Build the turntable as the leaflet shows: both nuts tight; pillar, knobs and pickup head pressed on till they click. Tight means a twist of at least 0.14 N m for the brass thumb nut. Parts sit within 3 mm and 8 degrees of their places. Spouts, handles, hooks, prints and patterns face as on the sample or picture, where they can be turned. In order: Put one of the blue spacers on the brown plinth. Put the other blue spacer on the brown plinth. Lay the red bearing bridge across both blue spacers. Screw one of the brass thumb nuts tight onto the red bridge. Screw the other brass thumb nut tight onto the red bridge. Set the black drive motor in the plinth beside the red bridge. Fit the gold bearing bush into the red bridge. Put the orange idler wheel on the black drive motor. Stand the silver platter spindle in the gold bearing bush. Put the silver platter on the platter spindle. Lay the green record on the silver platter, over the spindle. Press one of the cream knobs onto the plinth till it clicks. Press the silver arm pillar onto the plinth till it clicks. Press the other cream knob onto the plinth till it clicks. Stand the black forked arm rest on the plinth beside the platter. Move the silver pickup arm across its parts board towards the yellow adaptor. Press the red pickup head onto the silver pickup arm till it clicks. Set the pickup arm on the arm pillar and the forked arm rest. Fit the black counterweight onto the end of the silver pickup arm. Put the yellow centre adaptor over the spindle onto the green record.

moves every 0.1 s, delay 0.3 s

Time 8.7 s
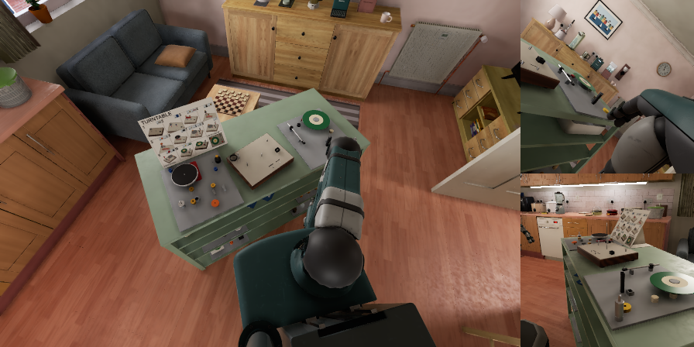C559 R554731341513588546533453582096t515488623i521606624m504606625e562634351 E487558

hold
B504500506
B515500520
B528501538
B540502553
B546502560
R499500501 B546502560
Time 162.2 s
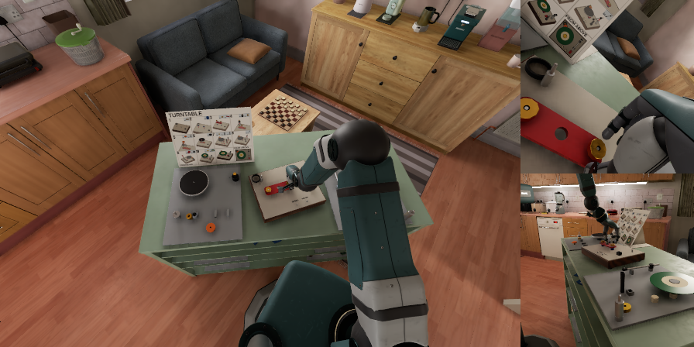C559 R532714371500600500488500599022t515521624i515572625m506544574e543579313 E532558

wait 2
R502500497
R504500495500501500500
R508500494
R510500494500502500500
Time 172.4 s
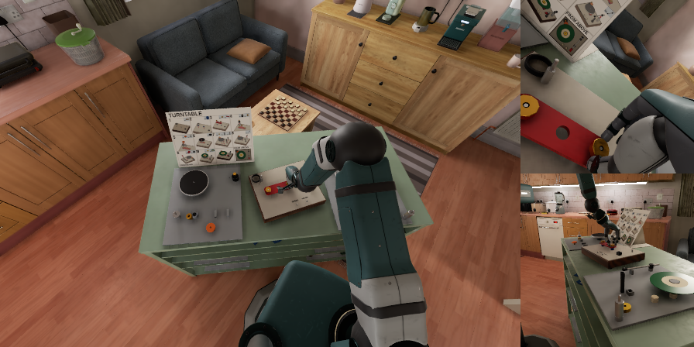C559 R532716372500600500488500599014t516528624i515569625m507544577e543581314 E532558

Rt484507500i515493500
Rt490508500i510492500
Rt497508499i502493499
Rt503508499i497493499
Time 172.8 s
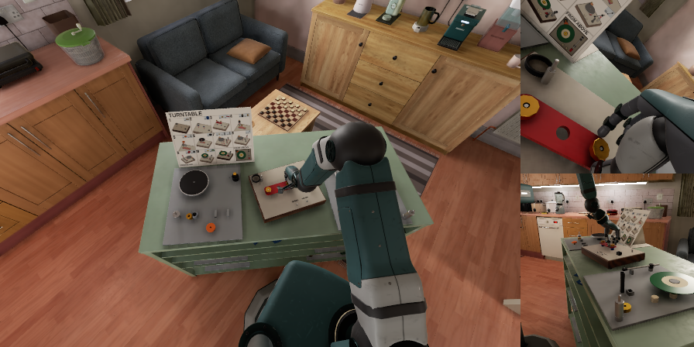C559 R532716372500600500488500599013t503528625i528568625m507544577e543580314 E532558

Rt505507499i496494499
Rt505503500i497497500
Rt505501500i497499499
Rt506500500i496500499
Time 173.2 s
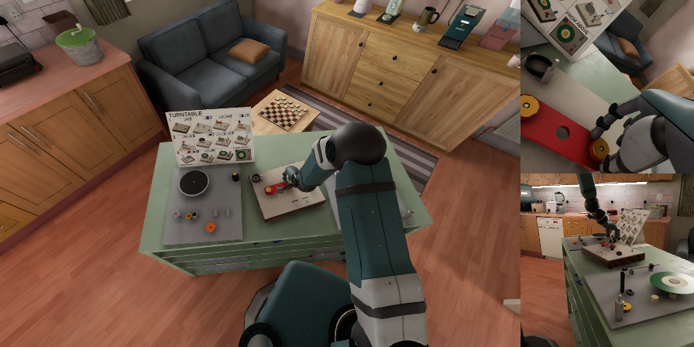C559 R532716372500600500488500599000t501537624i529560625m507544577e543580314 E532558

Rt507500499i494500499
Rt509500499i494500499
Rt510500499i493500499
Rt510502499i493499499
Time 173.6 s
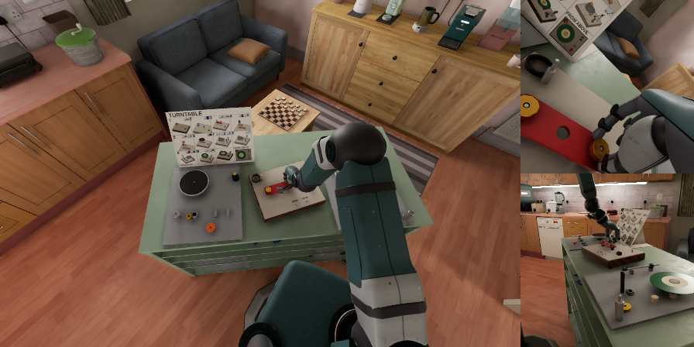C559 R532716372500600500488500599004t504534624i525562625m507544577e543580314 E532558

Rt510503500i494498500
hold
Rt506498500i498502500
Rt504495500i498505500
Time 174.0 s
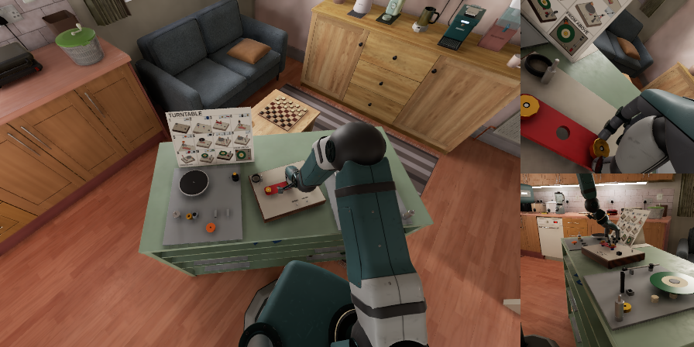C559 R532716372500600500488500599009t511531624i517566625m507544577e542581314 E532558

Rt502495500i499505500
Rt495497500i505503500
Rt488502500i512499500
Rt483506500i515494500
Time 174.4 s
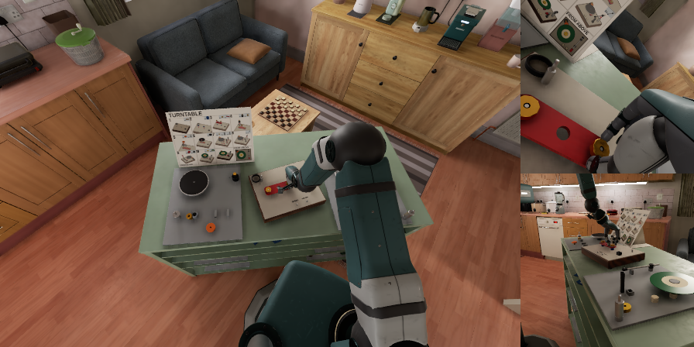C559 R532716372500600500488500599015t516527624i514570625m507544577e543580314 E532558

Rt487509500i512492500
Rt494508499i505493499
Rt501508499i499493499
Rt505507499i496494499
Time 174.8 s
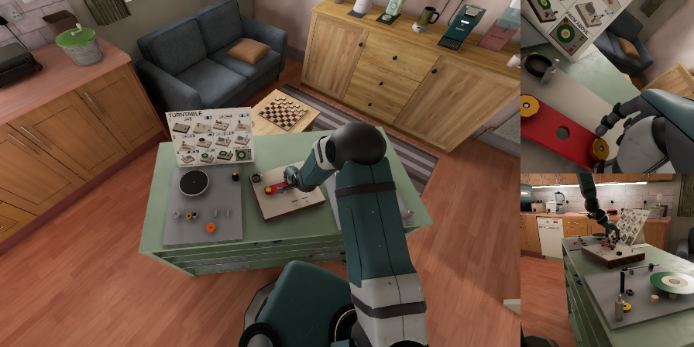C559 R532716372500600500488500599010t500530625i530566625m507544577e543580314 E532558

Rt505504500
Rt504502500i497498500
Rt505500500i496499499
Rt507500500i495500499
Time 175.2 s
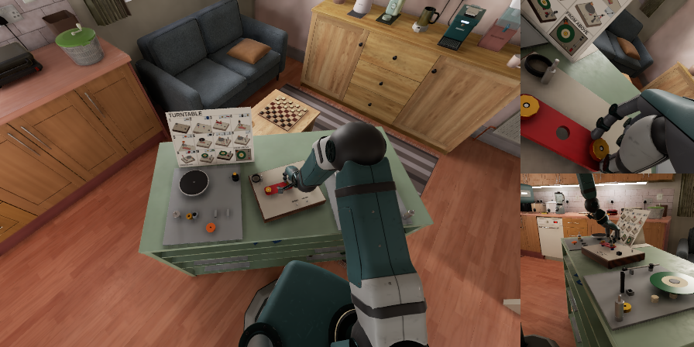C559 R532716372500600500488500599000t501537624i529560625m507544577e543580314 E532558

Rt509499500i494501499
Rt511499499i494501499
Rt512500499i493500499
Rt512501500i493499500
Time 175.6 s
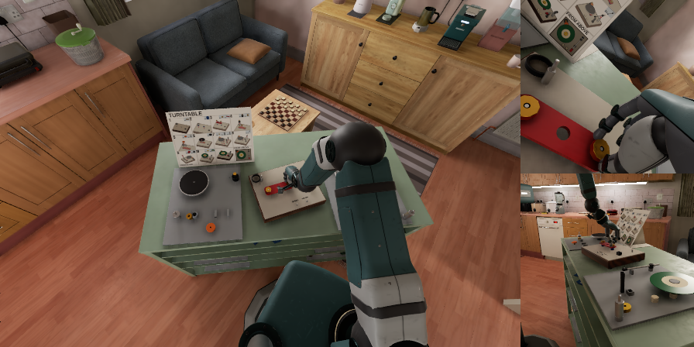C559 R532716372500600500488500599004t503535624i524562625m507544577e543581314 E532558

Rt511503500
Rt508503500
Rt507500500i498500500
Rt506497500i499504500
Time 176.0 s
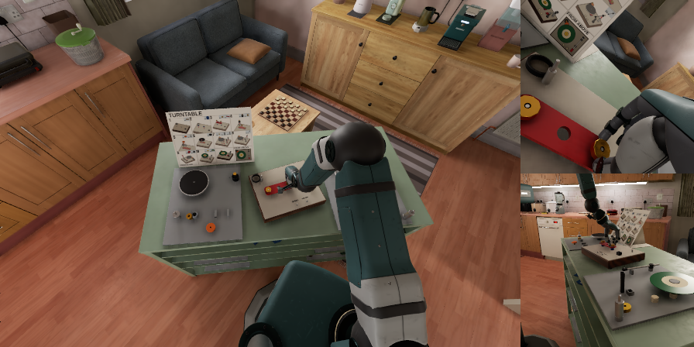C559 R532716372500600500488500599010t510530624i516566625m507544577e542581314 E532558

Rt505496500i499505500
hold
Rt500498500
Rt499499500i501500499
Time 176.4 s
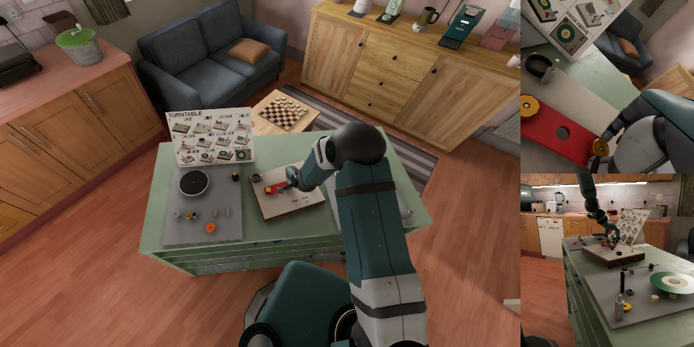C559 R532716372500600500488500599014t516528624i515569625m507544577e543580314 E532558

hold
Ri500500501
Rt500499500i500499501m500499498
Rt499498500
Rt499497500i500500499
R499500500500497498500
R499500500500494496500i500501500
R499500500501492494500
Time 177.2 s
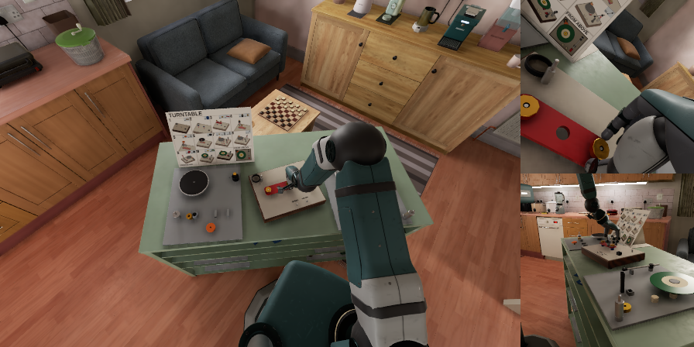C559 R532716372500600500488500599017t516525624i515570626m507544575e543580314 E532558

R499500500502489493500
R499500499502488492500
R498500499502487491500
R498500499503488492500
